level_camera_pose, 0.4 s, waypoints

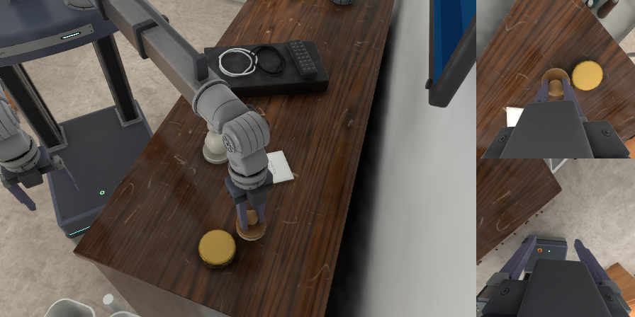R -406 673 407, 0 100 0, -89 0 -45, 80. L 26 671 349, 6 99 -13, -89 0 -45, 26. Camera 747, 0 80 61, 100 0 0
R398668352500600500411500455080 L507668337506599487411500455026

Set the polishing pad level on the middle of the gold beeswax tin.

L490668329506599487411500455000
